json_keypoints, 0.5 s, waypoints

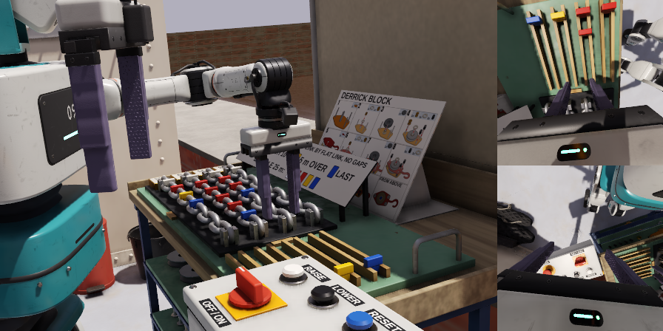R 289 -235 329, 0 0 -100, 0 100 0, 128. L 439 226 113, 0 1 -100, -88 -47 0, 48. Base. Camera 470 -797 454, -8 97 -24, 99 7 -8
{"right": {"points": [289.4, -235.0, 449.0, 289.4, -309.1, 329.1, 289.4, -161.1, 328.9]}, "left": {"points": [439.2, 224.8, 233.3, 409.1, 209.7, 113.2, 468.7, 241.7, 113.3]}, "base": [0.0, 0.0, 0.000]}

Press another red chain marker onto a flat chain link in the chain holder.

{"right": {"points": [289.5, -235.2, 448.8, 289.4, -309.2, 328.8, 289.5, -161.2, 328.9]}, "left": {"points": [468.4, 109.1, 212.2, 438.7, 93.4, 92.1, 498.4, 125.3, 92.2]}}
